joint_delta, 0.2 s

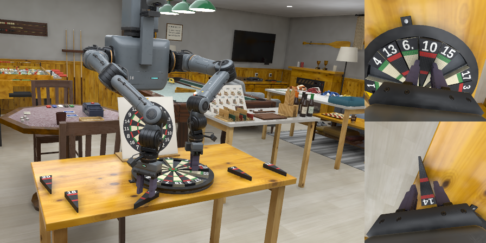R joints 84 5 -130 36 -59 24 6, 651 -199 38, 4 -5 -100, -82 -58 0, 43. L joints 90 16 -119 84 -62 2 52, 499 99 47, 1 2 -100, 95 -31 0, 30. Torso joints 764. Base. Camera 1705 -656 586, -85 48 -23, 47 88 7

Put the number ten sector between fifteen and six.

R491496497491505500499500 L499498501498500500502496 B500500500
